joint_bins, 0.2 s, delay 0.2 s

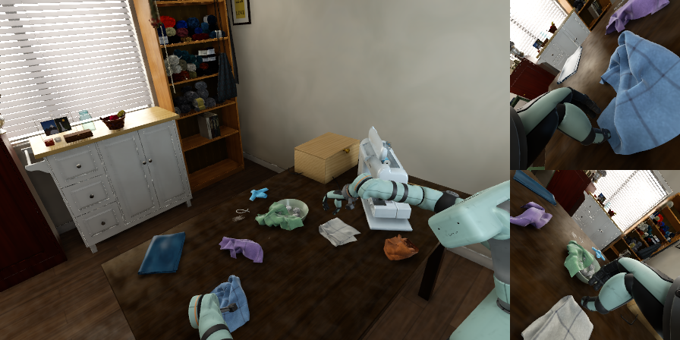R joints 98 49 -52 86 76 -87 73, 726 -100 152, 17 3 -98, 97 17 17, 22, tips 13 22 104, 18 57 106, 3 57 105. L joints 66 82 -44 72 99 -58 24, 676 491 20, 0 0 -100, -100 -1 0, 31, tips 12 -18 105, 18 -61 106, 4 -61 105. Torso joints 79. Base. Camera 84 600 845, 77 -44 -47, -54 -84 -8

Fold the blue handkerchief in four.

128 128 128 128 128 128 128 71 128 128 128 128 128 128 128 128 128 127 128 128 129 127 129 129 98 128 128 128 128 128 128 128 128 128 128 128 128 128
